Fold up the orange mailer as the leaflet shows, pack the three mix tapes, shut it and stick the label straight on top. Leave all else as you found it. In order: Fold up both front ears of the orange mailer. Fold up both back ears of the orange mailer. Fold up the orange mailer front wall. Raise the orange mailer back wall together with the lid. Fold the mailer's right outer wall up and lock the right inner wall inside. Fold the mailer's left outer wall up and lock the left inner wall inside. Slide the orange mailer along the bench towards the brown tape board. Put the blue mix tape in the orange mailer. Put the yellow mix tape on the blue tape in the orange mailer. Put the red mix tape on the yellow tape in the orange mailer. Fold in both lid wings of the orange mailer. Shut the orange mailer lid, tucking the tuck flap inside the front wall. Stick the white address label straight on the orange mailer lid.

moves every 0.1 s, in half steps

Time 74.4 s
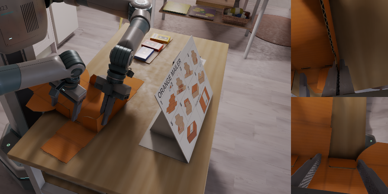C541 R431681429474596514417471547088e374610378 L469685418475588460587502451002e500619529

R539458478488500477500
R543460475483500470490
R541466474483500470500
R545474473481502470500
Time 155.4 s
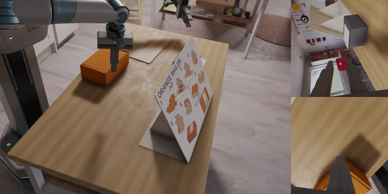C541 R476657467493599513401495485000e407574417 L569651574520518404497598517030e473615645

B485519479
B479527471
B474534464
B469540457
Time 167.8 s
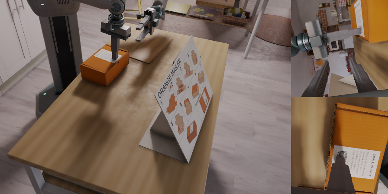C541 R473671512495600502410495543000e393585513 L499649531463504407502600503050e536614671

R488418477507500493540e473462491
R477408453511500489540
R468418426513502487540
R461436411513502487523
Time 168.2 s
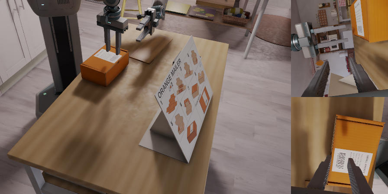C541 R471659506500600507410497543040e387579510 L500649531463504407502600503050e536613671

R462452407513500487500
R467462418511500489500
R471468432509500491500
R479476453507500493500
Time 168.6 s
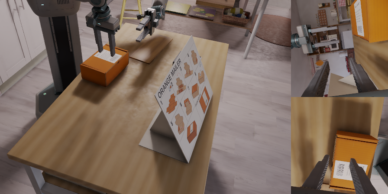C541 R466652492506599514410499543050e379580504 L500649530463504407502600503050e536613671

R487486474
hold
hold
hold
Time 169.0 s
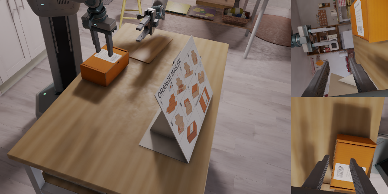C541 R465651488508598516410500543050e377581502 L500649531463504407502600503050e536613671

R496498502
hold
hold
hold
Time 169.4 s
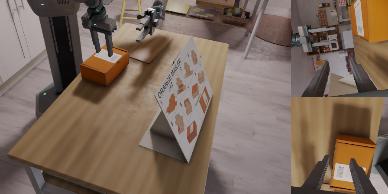C541 R465651488508598516410500543050e377581502 L500649531463504407502600503050e536613671

hold
hold
hold
hold
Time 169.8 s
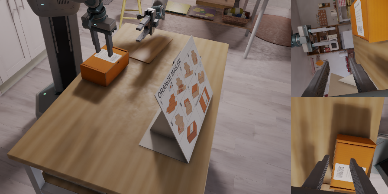C541 R465651488508598516410500543050e377581502 L500649531463504407502600503050e536613671

done
